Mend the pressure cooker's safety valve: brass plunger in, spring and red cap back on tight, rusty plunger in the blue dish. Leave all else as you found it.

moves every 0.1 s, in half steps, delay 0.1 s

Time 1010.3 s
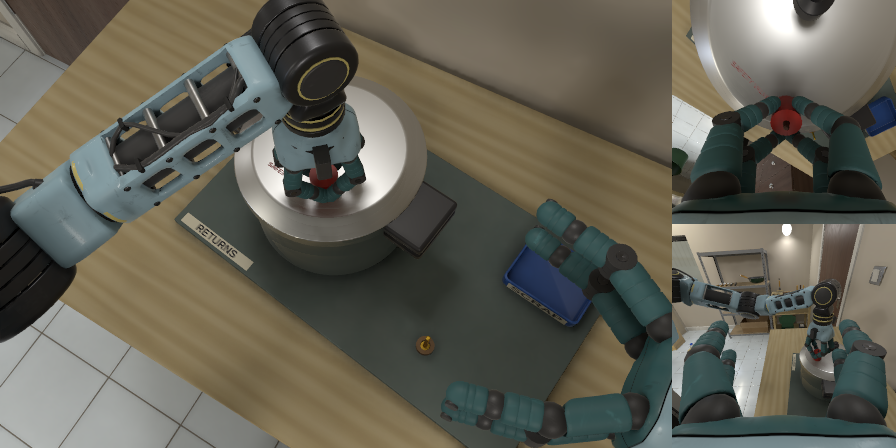C566 R522593277414507551551504586112t519434631i519566631m481566631r481434631e542637196 L488650330500600500598500519010t519515630i519489631m481499629r481505630e425612291

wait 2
Lt499491497i500516493m500511494r500487493
Lt499495498i500510496m500506497r500492496
Lt500498500i500503499m500502499r500497499
Lt500501500i500499500m500499500r500501500
Lt500503500i500497500m500497500r500503500
Lt500503500i500497500m500496500r500504500
Lm500497500
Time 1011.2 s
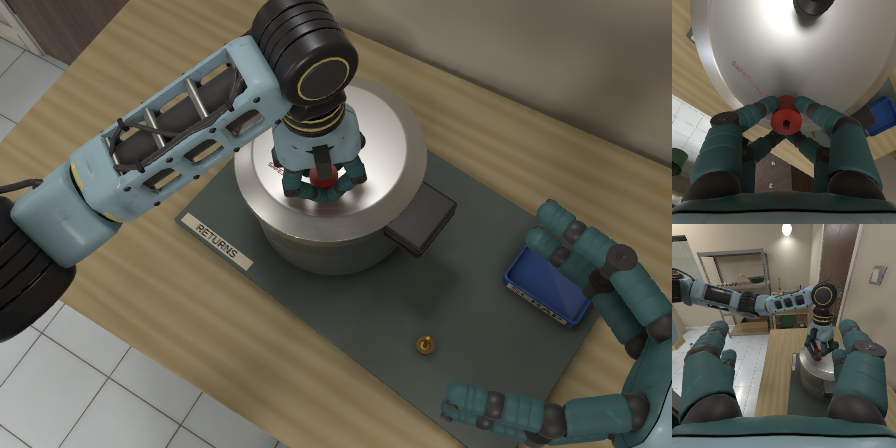C566 R522593277414507551551504586112t519434631i519566631m481566631r481434631e542637196 L488650330500600500598500519017t519519631i519486631m481496629r481508630e425612291

hold
Lm500498500r500503500
Lt500497500r500502500
Lt500496500
hold
Lt500497499
Lt499501500i500505500m500500502r500499502
hold
Li500505500m500501502r500498501
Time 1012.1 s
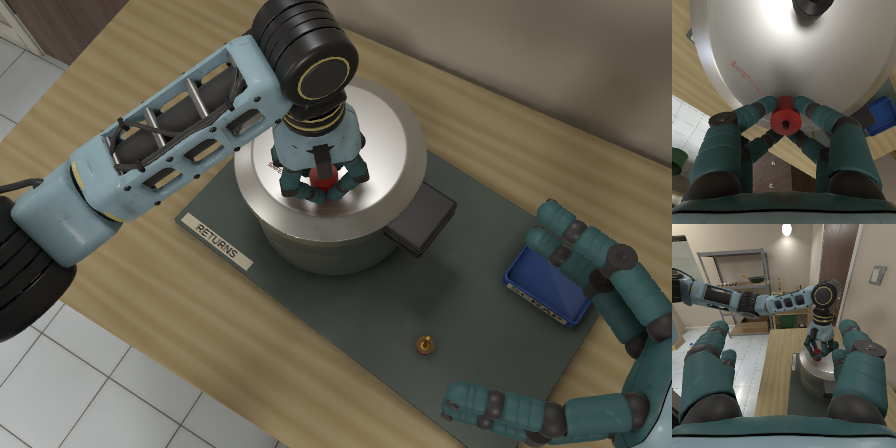C566 R522593277414507551551504586112t519434631i519566631m481566631r481434631e542637196 L488649330500600500598500519015t519518631i519487632m481493630r481509631e425612291

Li500500499m500503501r500496500
Li500503499m500499500r500498499
Lt500495498i500510496m500506496r500492496
Lt500490497i500517493m500513493r500486493
Lt500488496i500519491m500516491r500483491
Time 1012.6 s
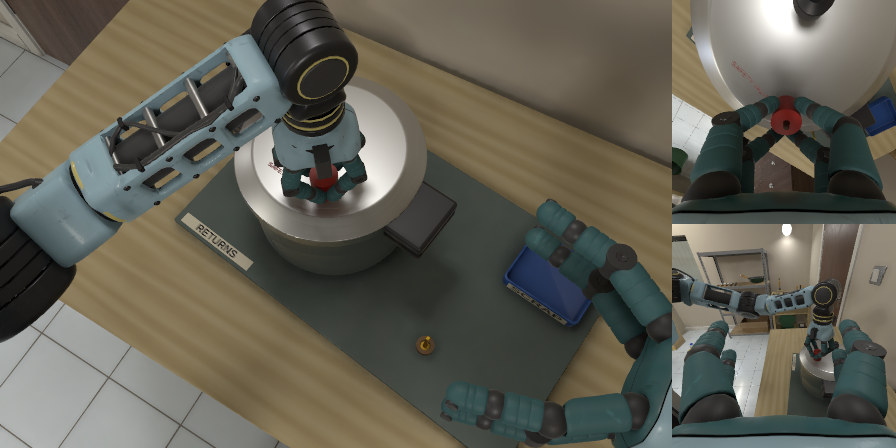C566 R522593277414507551551504586112t519434631i519566631m481566631r481434631e542637196 L488650331500600500598500519012t518517630i519489631m481495630r481508630e425612291

Lt500493498i500513494m500510495r500489495
Li500514494m500506497
Lt500492497i500516493m500507496r500490495
Lt500491496i500517492m500509495r500488494
Lt500490496i500518491m500510495
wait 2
Lm500511494r500487493
Lt500493498i500513494m500508495r500490495
Lt500498499i500505498m500503498r500496498
Lt500501500i500499500m500499500r500501500
Lt500503500i500497500m500497500r500503500
Lt500503500i500497500m500497500r500503500
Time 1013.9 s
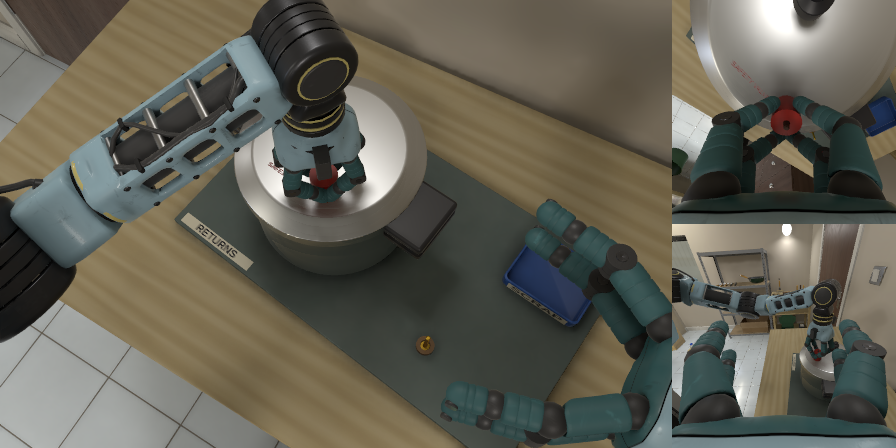C566 R522593277414507551551504586112t519434631i519566631m481566631r481434631e542637196 L488650330500600500598500519015t519518630i519487631m481497629r481507630e425612291

hold
Lm500497500r500503500
Lt500499500r500503500
Lt500495500m500498500
hold
Lm500500501
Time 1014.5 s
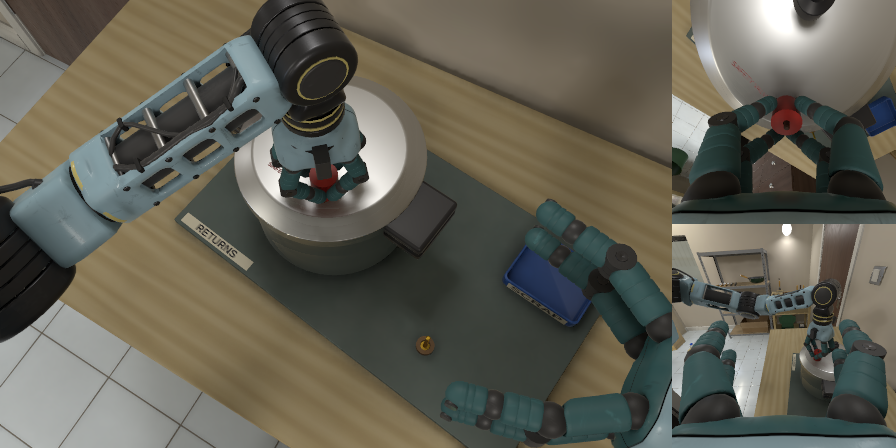C566 R522593277414507551551504586112t519434631i519566631m481566631r481434631e542637196 L488650330500600500598500519016t519517630i519485631m481493629r481509629e425612291

Lt500497499
Lt499501500i500505500m500500502r500500502
Lm500501502r500499502
Li500505500m500502502
Lt500501501i500499500r500496501
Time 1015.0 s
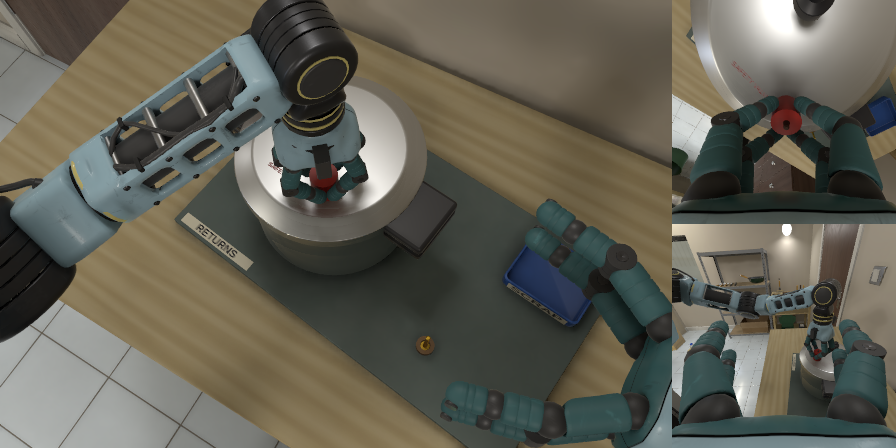C566 R522593277414507551551504586112t519434631i519566631m481566631r481434631e542637196 L488649330500600500598500519015t519518631i519487632m481494632r481509632e425612291

Lm500502500r500495500
Lt500498499i500506498m500504498r500496498
Lt500493498i500514495m500511495r500490495
Lt500489496i500520492m500517491r500484491
Li500519491m500517490r500482490
Li500516493m500515492r500484492
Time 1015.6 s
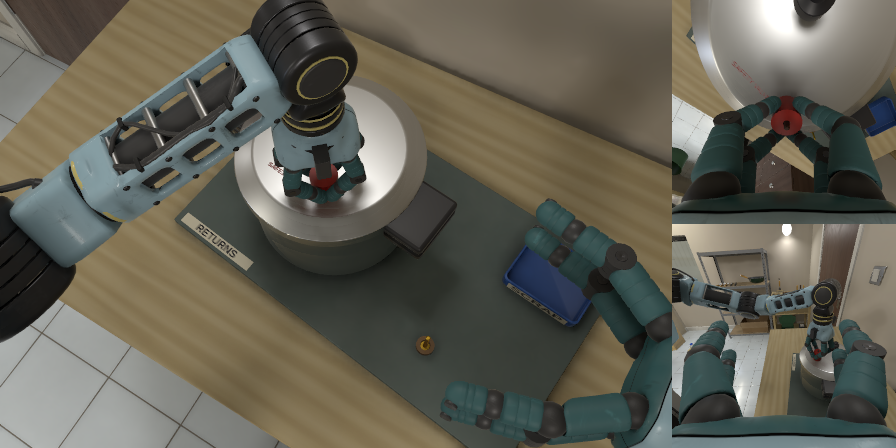C566 R522593277414507551551504586112t519434631i519566631m481566631r481434631e542637196 L488650330500600500598500519010t519516630i519490631m481499629r481505630e425612291

Lt500490497i500518492m500513493r500487494
Lt500490496i500519491m500514492r500486493
Lr500485492
hold
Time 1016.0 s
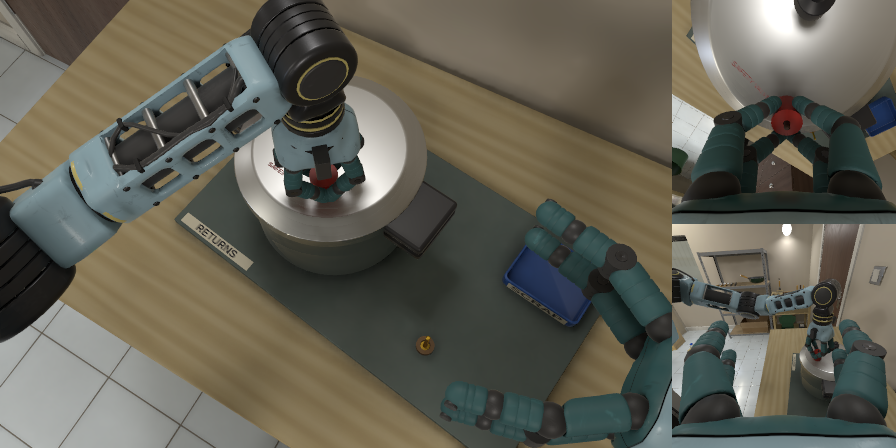C566 R522593277414507551551504586112t519434631i519566631m481566631r481434631e542637196 L488650330500600500598500519012t519517630i519489631m481499629r481506630e425612291

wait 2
Lt499493498i500514494m500510495r500488494
Lt500498499i500505498m500503498r500496498
Lt500501500i500499500m500499500r500501500
Lt500503500i500497500m500497500r500504500
Lt500504500i500496500m500496500r500505500
Lr500504500
Lm500497500
Lt500497500m500497500r500502500
Lt500495499
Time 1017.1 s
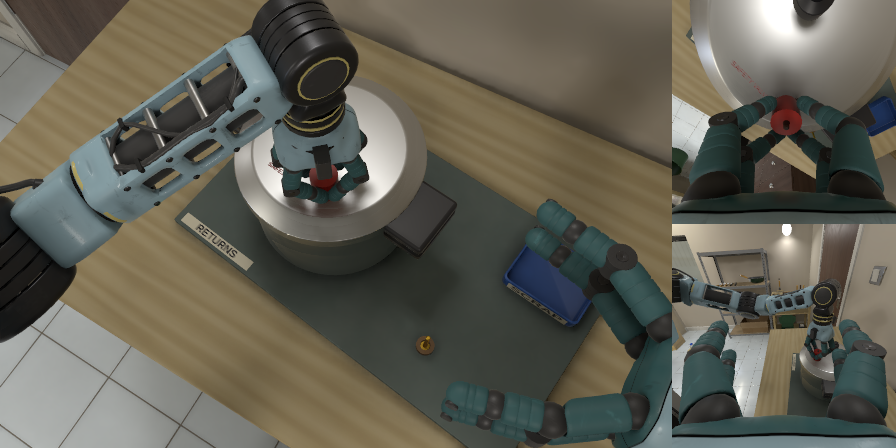C566 R522593277414507551551504586112t519434631i519566631m481566631r481434631e542637196 L488650330500600500598500519020t519521630i519485632m481496629r481510630e425612291

hold
Lt500497500
hold
Lt499503501i500506499m500500502r500498501
hold
Li500506500m500501502r500497501
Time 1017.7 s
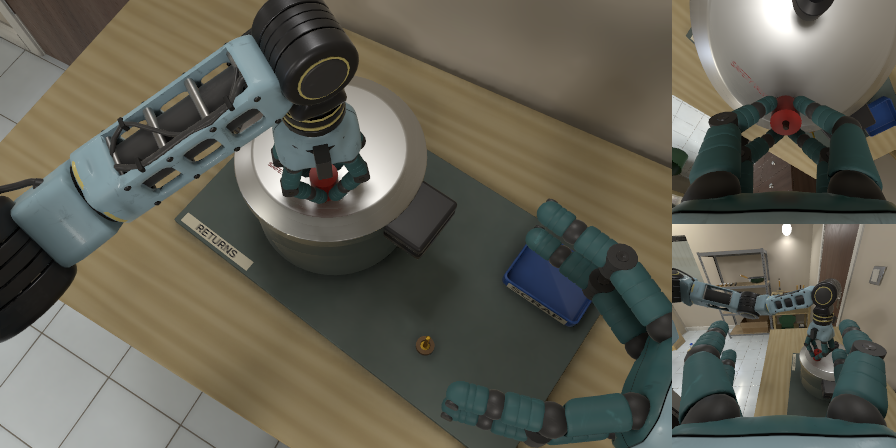C566 R522593277414507551551504586112t519434631i519566631m481566631r481434631e542637196 L488649330500600500598500519016t519519631i519487631m481494630r481511631e425612291

Li500500499m500502501r500495500
Li500499499
Lt500498499i500505498m500503498r500496498
Lt500494498i500513496m500510495r500490495
Lt500490496i500519492m500516491r500484491
Lt500490497i500519492m500517491r500482491
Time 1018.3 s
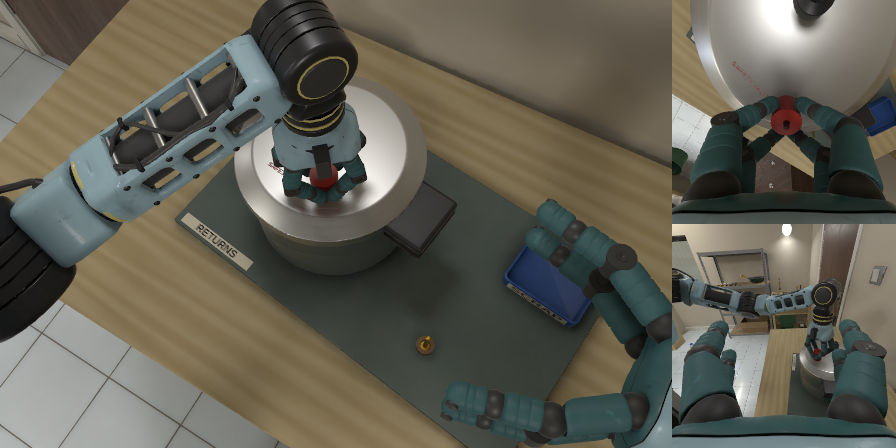C566 R522593277414507551551504586112t519434631i519566631m481566631r481434631e542637196 L488650330500600500598500519012t518518630i519489631m481496631r481509631e424612291

Lt500490497m500513493
Lm500512493
Lt500491497
Li500518491
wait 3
Lt500494498i500514494m500510495r500489494
Lt500498499i500505498m500503498r500496498
Lt500501500i500499500m500499500r500501500
Lt500503500i500497500m500496500r500503500
Lt500503500i500497500r500504500
hold
Lm500497500
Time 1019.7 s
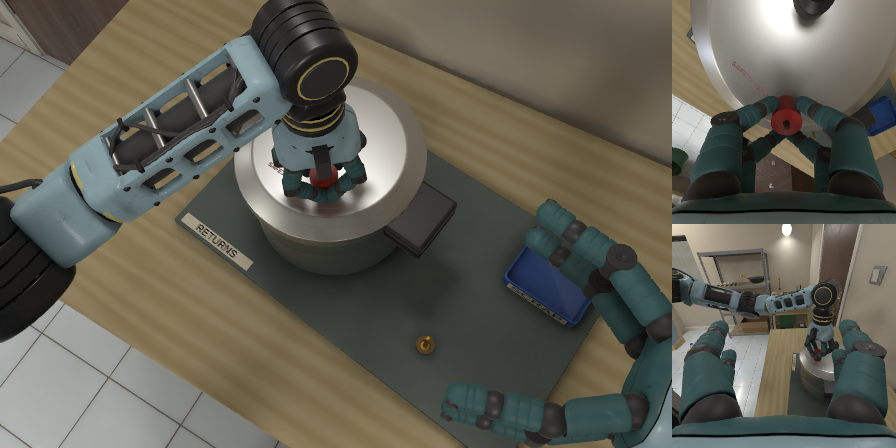C566 R522593277414507551551504586112t519434631i519566631m481566631r481434631e542637196 L488650330500600500598500519018t519520630i519486631m481496629r481509630e425612291

Lt500497500r500503500
Lt500494499
Lt500495500r500502501
hold
Lt500497500
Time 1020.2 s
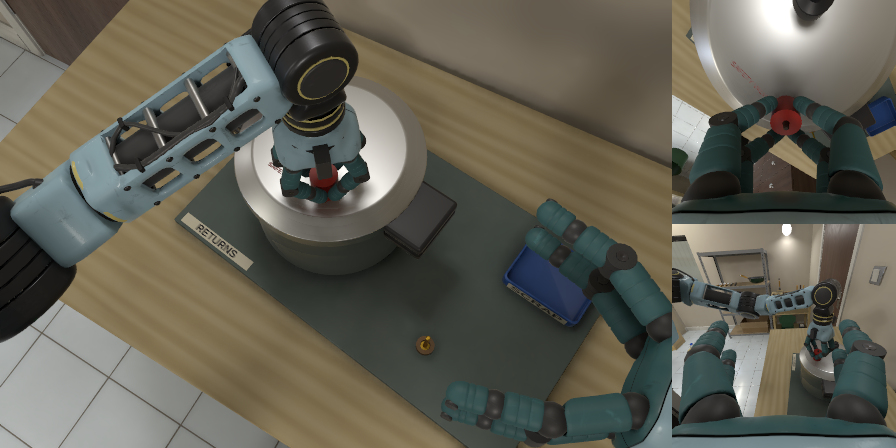C566 R522593277414507551551504586112t519434631i519566631m481566631r481434631e542637196 L488650331500600500598500519015t519516630i519485631m481494629r481511631e425612291

Lt499502501i500505500m500500502r500498501
Lm500501502r500497501
Li500501500r500496501
Lt500501500m500502501r500495500
Lt500497499i500506498m500502499r500495498
Lt500492497i500513494m500509495r500489494
Lt500488496i500519491m500515491r500484491
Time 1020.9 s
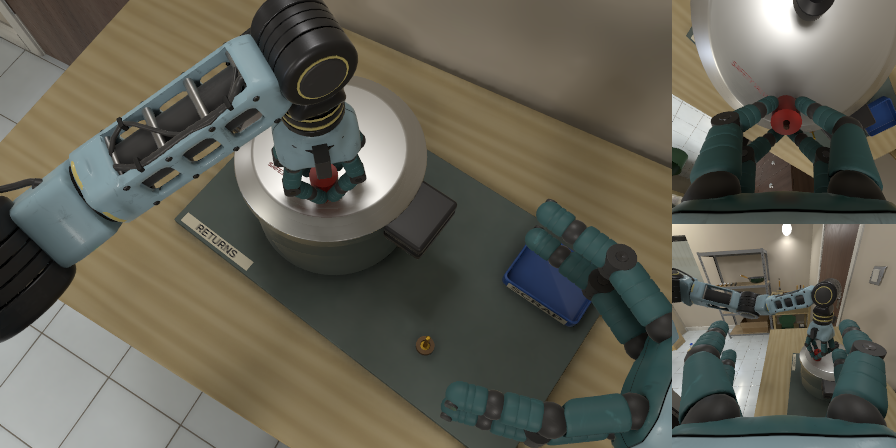C566 R522593277414507551551504586112t519434631i519566631m481566631r481434631e542637196 L488649330500600500598500519014t518518631i519487632m481495631r481509632e425612291

Lt500492498i500514494m500511494r500488494
Lt500493498i500514494m500508496
Lt500492497i500516493m500508496r500490495
Lt500490496i500518492m500510495r500488494
Lm500511494
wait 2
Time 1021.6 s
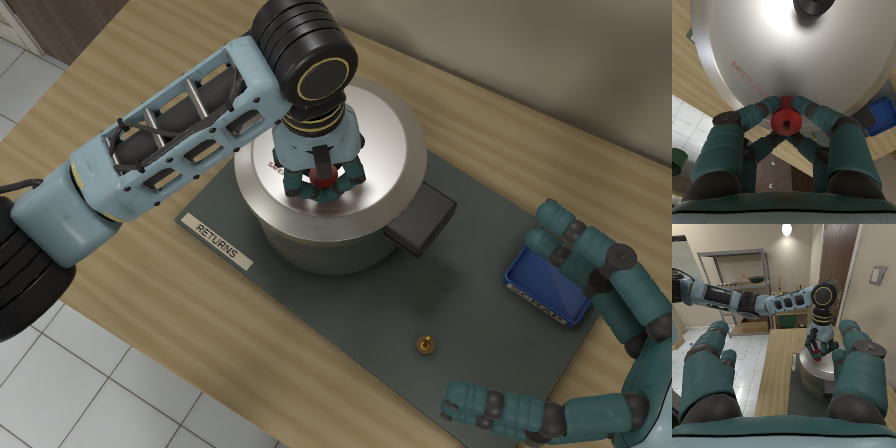C566 R522593277414507551551504586112t519434631i519566631m481566631r481434631e542637196 L488650330500600500598500519010t519516630i519489631m481499629r481505630e424612291

Lm500512493r500486492
Lt500493497i500514494m500509495r500489494
Lt500498499i500505498m500503498r500496498
Lt500501500i500499500m500499500r500501500
Lt500503500i500497500m500497500r500503500
Lt500503500i500497500m500496500r500504500
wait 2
Lt500498500m500498500r500503500
Lt500496500
Lt500496500
Lr500501501
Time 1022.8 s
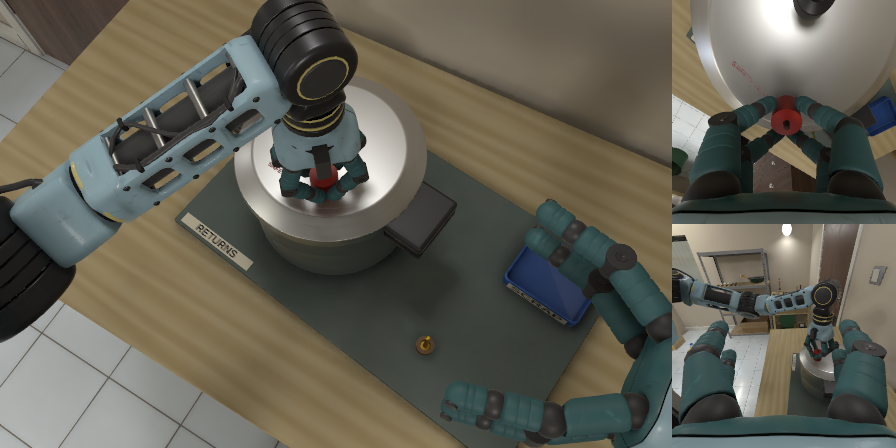C566 R522593277414507551551504586112t519434631i519566631m481566631r481434631e542637196 L488650330500600500598500519016t519517630i519485631m481494629r481510630e425612291

Lt500497500
Lt499501501i500505500m500500502r500499502
Lt499502501r500498501
L496500500i500503500m500501502r500497501
Li500500499m500502501r500495500
Lt500499499i500502499m500501500r500496499
Lt500494498i500509497m500506497r500493497
Lt500490496i500516493m500512493r500487493
Lt500488496i500520491m500517491r500483491
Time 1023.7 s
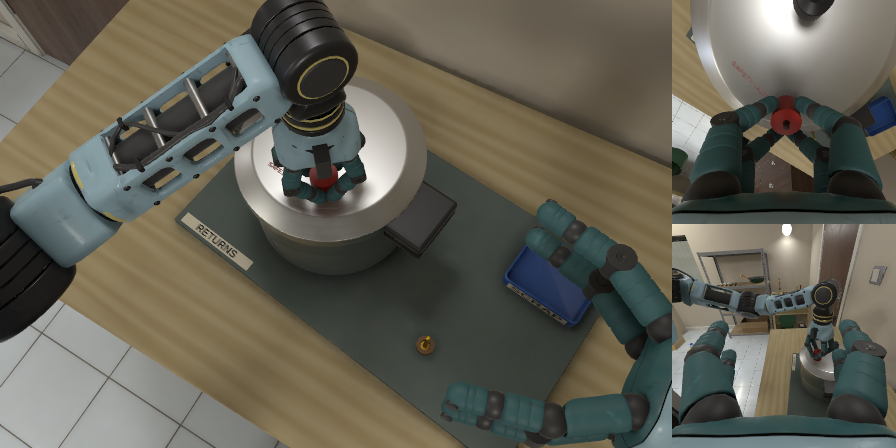C566 R522593277414507551551504586112t519434631i519566631m481566631r481434631e542637196 L488650331500600500598500519013t518517631i519488631m481495631r481508631e425612291

Lr500483491
Lm500511494r500487493
Li500517492m500511493r500486492
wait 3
Lt500493498i500513495m500509496r500490495
Lt500497499i500504498m500503498r500496498
Lt500501500i500499500m500499500r500501500
Lt500503500i500497500m500497500r500503500
Lt500503500i500497500m500496500r500504500
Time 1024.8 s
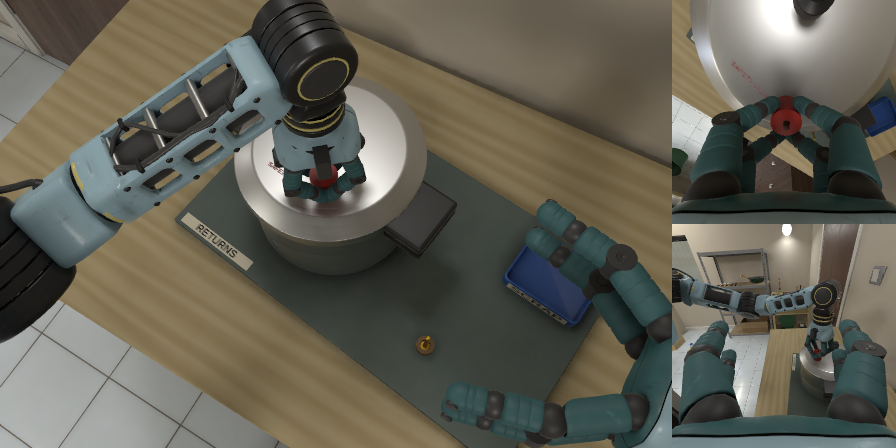C566 R522593277414507551551504586112t519434631i519566631m481566631r481434631e542637196 L488650330500600500598500519014t519518630i519487631m481497629r481506630e425612291

Lm500497500
Lt500502500
Lt500501500m500498500r500503500
Lt500499500m500499500r500502500
Lt500496500
Lt500496500
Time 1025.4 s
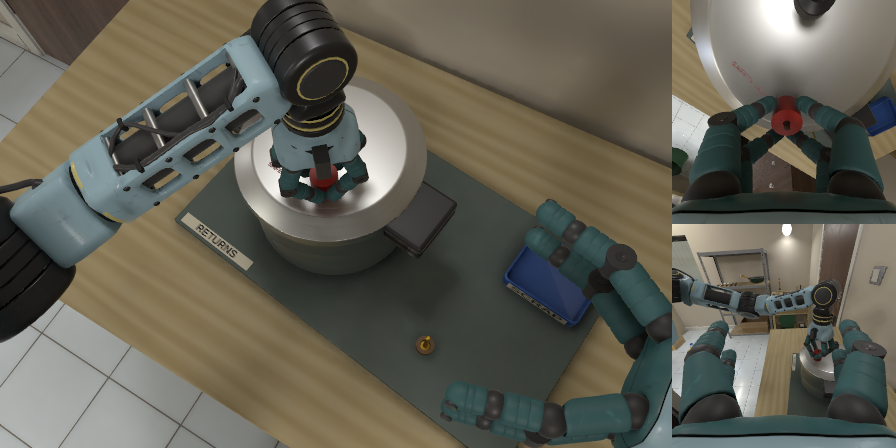C566 R522593277414507551551504586112t519434631i519566631m481566631r481434631e542637196 L488650330500600500598500519018t519519630i519485631m481494629r481509629e425612291

hold
Lt499501500i500505500m500500502r500500502
Lr500499502
Li500505500m500501502
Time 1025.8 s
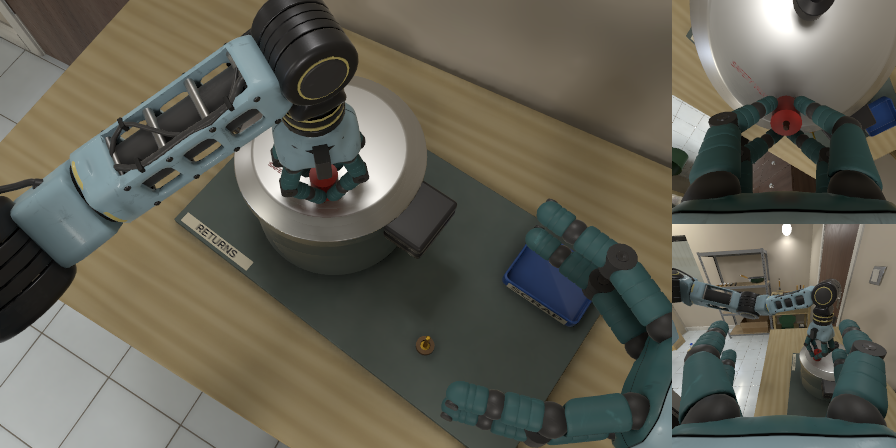C566 R522593277414507551551504586112t519434631i519566631m481566631r481434631e542637196 L488650331500600500598500519015t518518631i519487631m481493630r481509630e425612291

Li500499500m500503501r500496501
Lr500495500
Lt500496499i500509497m500505497r500494497
Lt500492497i500517493m500512493r500488493
Lt500489496i500520491m500516490r500483490
hold
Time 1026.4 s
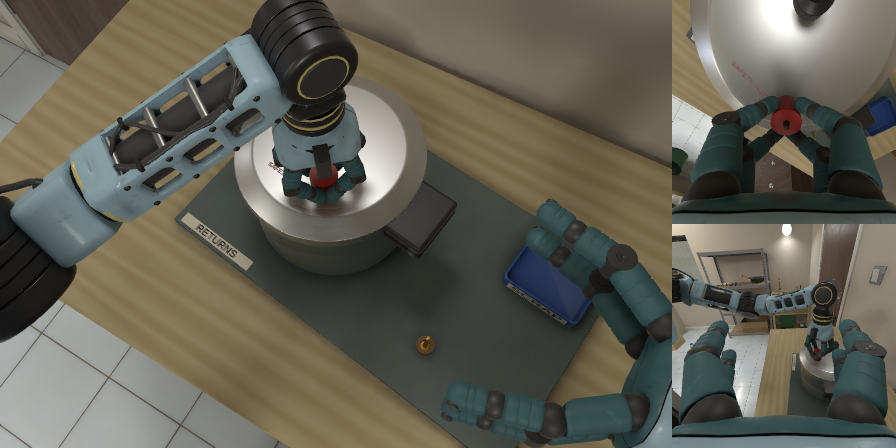C566 R522593277414507551551504586112t519434631i519566631m481566631r481434631e542637196 L488650331500600500598500519011t518517630i519489631m481495630r481507631e425612291

Lm500515492
Lt500490497m500510495r500487493
Lm500511494r500486493
hold
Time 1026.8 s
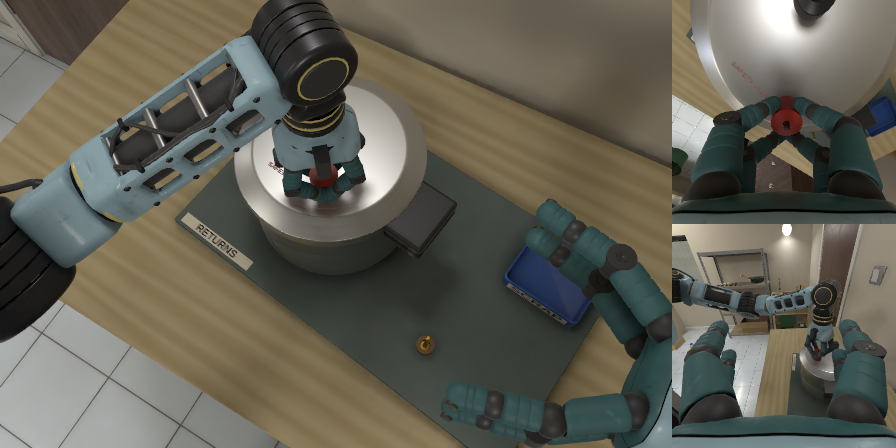C566 R522593277414507551551504586112t519434631i519566631m481566631r481434631e542637196 L488650330500600500598500519011t519516630i519489631m481499629r481505630e425612291

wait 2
Lt500493497i500513494m500509495r500489494
Lt500498499i500505498m500503498r500496498
Lt500501500i500499500m500499500r500501500
Lt500503500i500497500m500497500r500503500
Lt500503500i500497500m500496500r500504500
Lm500497500r500503500
Lm500497500r500503500
Lt500499500r500503500
Lt500496500
Lt500495500
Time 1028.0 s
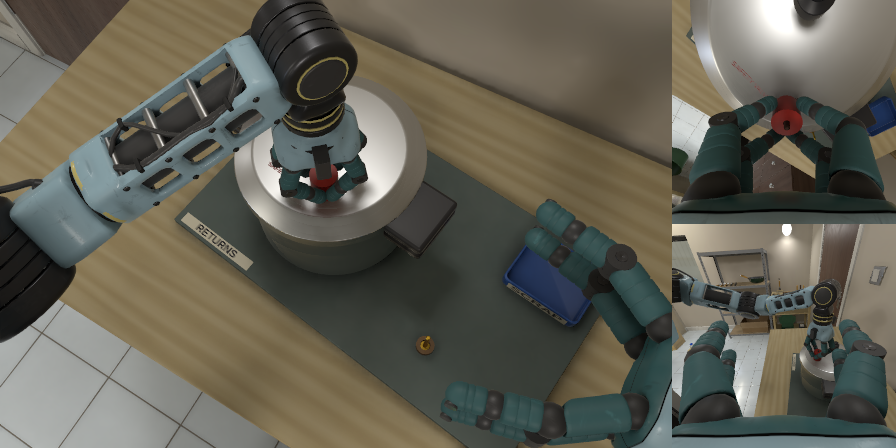C566 R522593277414507551551504586112t519434631i519566631m481566631r481434631e542637196 L488650330500600500598500519018t519520630i519485631m481494629r481509630e425612291

hold
Lr500501501
Lt500501501i500505500m500500503r500499502
Lt500502501
Li500503500m500501502r500497501
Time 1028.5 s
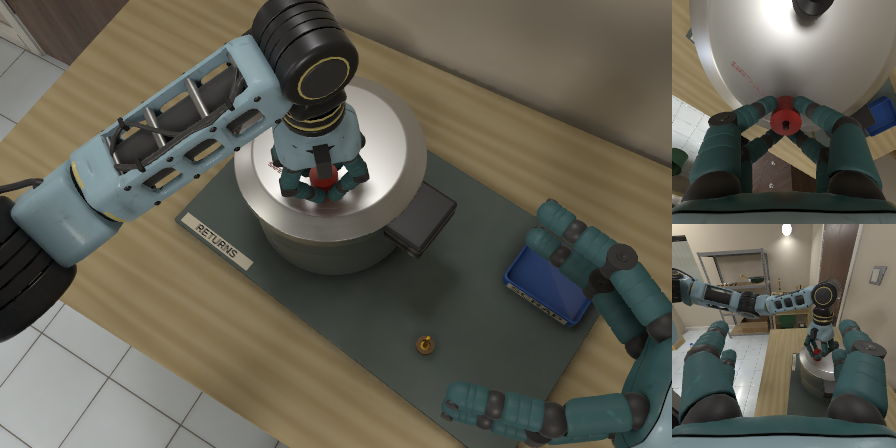C566 R522593277414507551551504586112t519434631i519566631m481566631r481434631e542637196 L488650331500600500598500519015t519518631i519487631m481493630r481509631e425612291

Li500500499m500503500r500495500
Lt500496499i500506498m500504498r500495498
Lt500491497i500513494m500510494r500489494
Lt500488495i500520491m500516491r500483490
Lm500516491r500483491
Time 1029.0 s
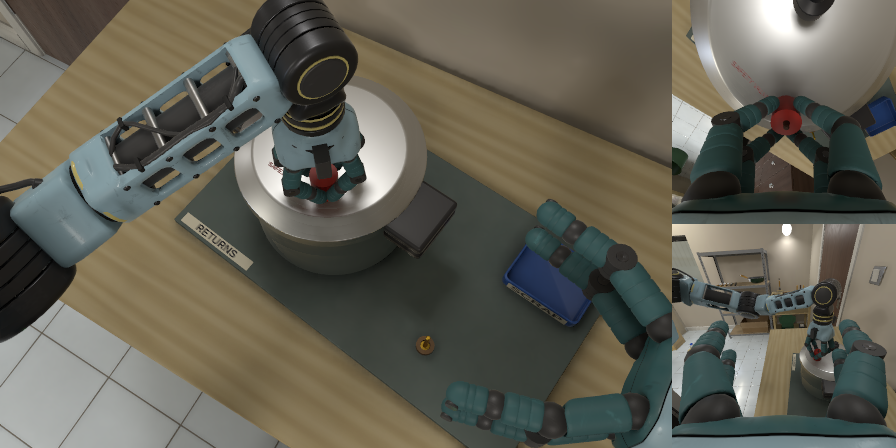C566 R522594277414507551551504586112t519434631i519566631m481566631r481434631e542637196 L488650331500600500598500519011t519516631i519489631m481495630r481508631e425612291

Lr500483491
Lt499490496m500510494r500487493
Lt499490497m500512494r500486493
Lt499492498i500516493m500510495r500487494
Lt500490497i500518492m500512494r500486493
Lr500486492
Lm500512493
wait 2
Lt500495498i500509496m500506497r500493497
Lt499500500i500499500m500500501r500500501
Lt500502500i500498500m500498500r500502500
Lt500504500i500496500m500496500r500504500
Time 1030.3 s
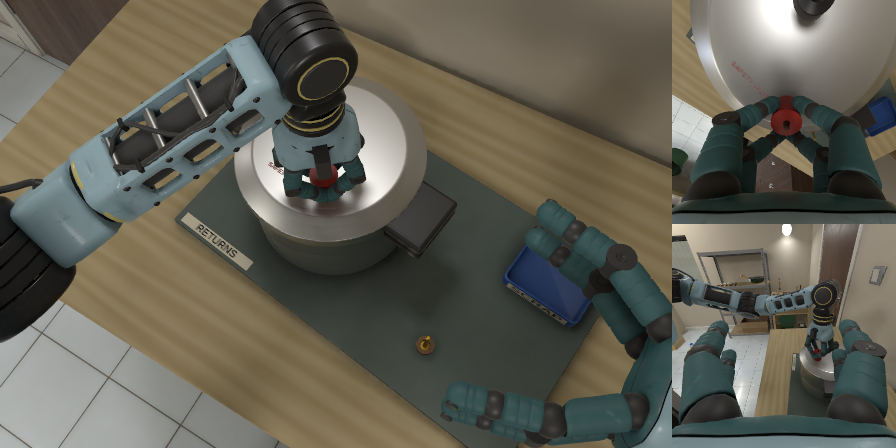C566 R522593277414507551551504586112t519434631i519566631m481566631r481434631e542637196 L488650330500600500598500519013t519517631i519487631m481498630r481506631e425612291

Lt500504500m500496500r500504500
Lm500496500r500504500
Lt500500499m500496500r500504500
Lt500496500i500499500
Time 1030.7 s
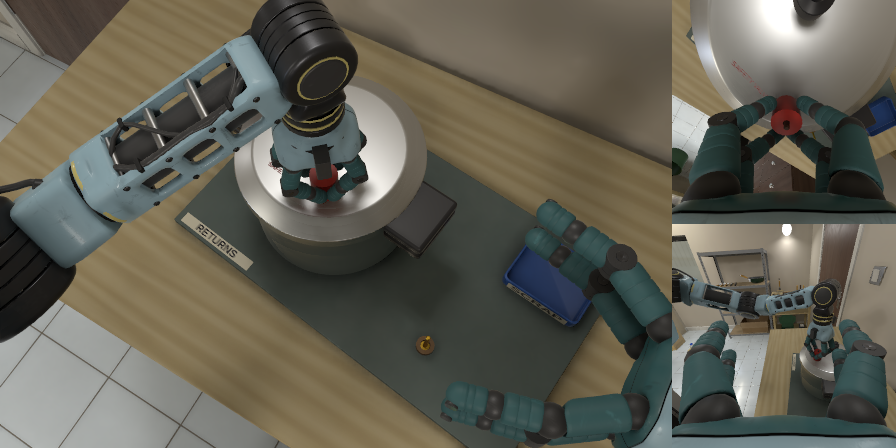C566 R522593277414507551551504586112t519434631i519566631m481566631r481434631e542637196 L488650330500600500598500519019t519520630i519485631m481494629r481510630e425612291

hold
Lm500499500
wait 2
Lt499501500i500505500m500500502r500498501
hold
Li500505500m500501502
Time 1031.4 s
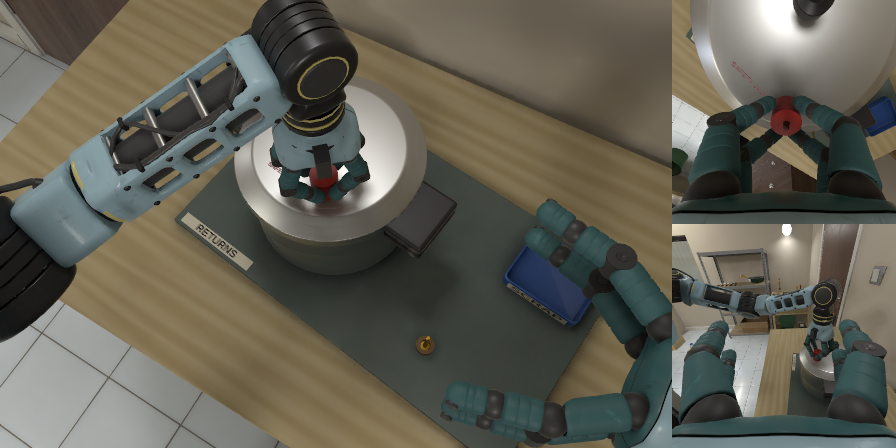C566 R522593277414507551551504586112t519434631i519566631m481566631r481434631e542637196 L488650331500600500598500519016t519518631i519486631m481492630r481511630e425612291

Li500501500m500503501r500496501
hold
Lm500503500r500495500
Lt500497500i500506498m500504498r500495498
Lt500493497i500513494m500511494r500489494
Lt500489496i500519491m500517491r500483491
Lt500491497i500516493m500514492r500485492
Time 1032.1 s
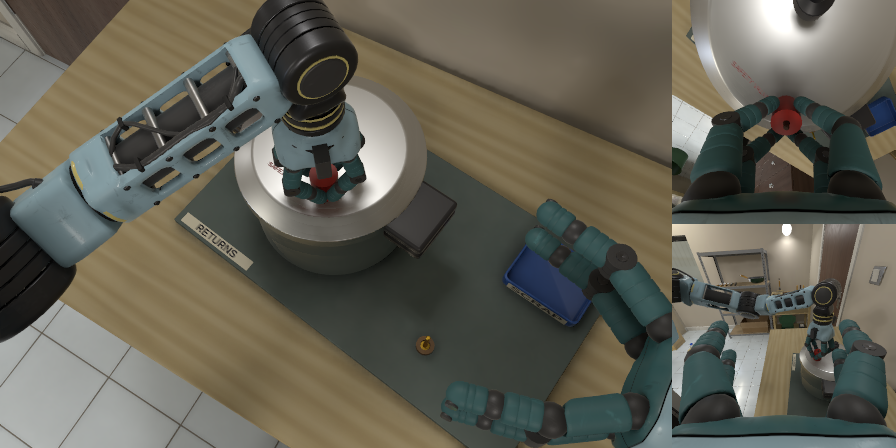C566 R522593277414507551551504586112t519434631i519566631m481566631r481434631e542637196 L488650331500600500598500519012t519516630i519489631m481495631r481508631e425612291

Lt500494498i500513495m500509495r500489495
Lt500493498i500515494r500490495
Lt500491497i500516493m500509495r500489494
Lt500490496i500518491m500511494r500487493
Li500518492m500513493r500486492
Lt499491497i500517492
Lm500512493
hold
Lt500493498i500513495m500509495r500489495
Lt500498499i500504498m500503498r500496498
Lt500501500i500499500m500499500r500501500
Lt500503500i500497500m500497500r500504500
Lt500503500i500497500m500496500r500504500
Lt500503500m500497500
